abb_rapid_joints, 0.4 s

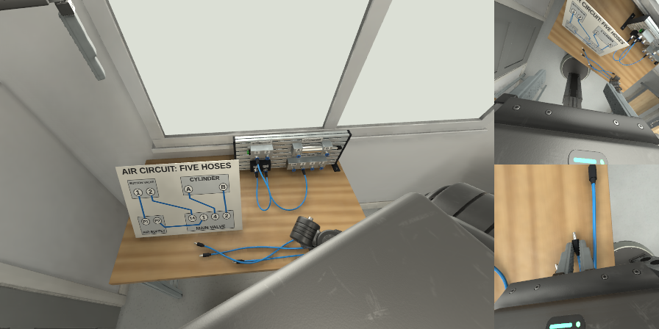R joints -18 35 -32 112 11 -101 -45, 215 -390 15, -13 -46 -88, -96 27 0, 12. L joints 162 1 -139 95 -34 68 -172, 450 82 678, 0 0 -100, 0 -100 0, 110. Torso joints 917. Base. Head -27 51. Camera 117 -34 808, 56 -29 -78, -46 -89 0
T_ROB_R: MoveAbsJ [-17.6,35.0,-31.9,111.8,10.5,-101.0,-45.4], vmax, fine, tool0;
T_ROB_R: g_MoveTo 12.2;
T_ROB_L: MoveAbsJ [162.5,0.6,-139.2,95.2,-33.8,68.4,-172.4], vmax, fine, tool0;
T_ROB_L: g_MoveTo 110.0;
Set_torso [917.4];
Set_base [0.0,0.0,0.0];
Set_head [-27.1,51.0];

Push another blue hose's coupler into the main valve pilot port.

T_ROB_R: MoveAbsJ [-18.9,36.7,-29.1,118.1,10.2,-104.3,-49.3], vmax, fine, tool0;
T_ROB_R: g_MoveTo 0.0;
T_ROB_L: MoveAbsJ [162.5,0.7,-139.2,95.2,-33.8,68.4,-172.4], vmax, fine, tool0;
Set_base [-0.1,0.0,0.0];
Set_head [-27.0,50.9];
